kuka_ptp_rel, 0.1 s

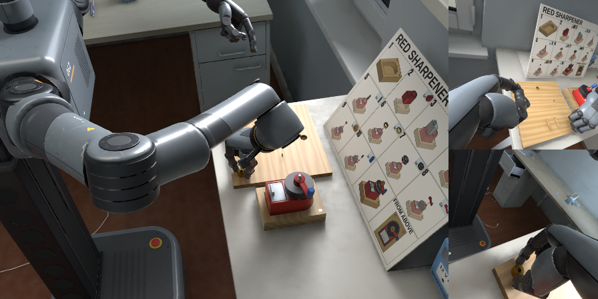R joints 87 75 -93 110 137 -64 -85, 461 -163 909, 0 0 -100, -51 86 0, 5, tips 16 31 124, 25 63 125, 6 44 75, -13 40 67. L joints 39 92 -40 117 -58 44 -134, 472 113 1066, -27 -77 -58, -94 7 35, 0, tips 35 -77 94, 29 -110 121, 6 -40 65, -13 -37 60. Torso joints 623. Base. Camera 389 -865 1690, 3 70 -71, 99 -12 -7

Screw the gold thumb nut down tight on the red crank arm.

R: GRIP(0.0)
R: SET_thumb({thumb_x -0.1, thumb_y 1.6, thumb_z -0.5})
R: SET_index({index_x -0.5, index_y -1.6, index_z -0.5})
